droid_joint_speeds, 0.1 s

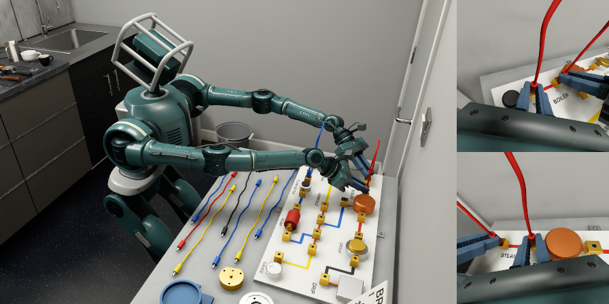R joints 93 -1 -104 33 -106 31 36, 786 -11 60, 83 23 -52, 26 -96 -1, 12. L joints 90 10 -96 28 -57 34 -32, 787 82 61, 69 -50 -52, -58 -82 1, 12. Torso joints 279. Base. Camera 756 -1089 844, -32 78 -54, 93 37 -2

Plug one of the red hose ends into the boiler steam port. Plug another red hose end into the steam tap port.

[-0.05, -0.13, 0.06, -0.25, 0.10, 0.03, -0.23, 1.00, 0.25, 1.46, -0.67, 2.92, -0.54, -1.05, 1.64, 1.00, -0.002, 0.000, 0.000, 0.00]
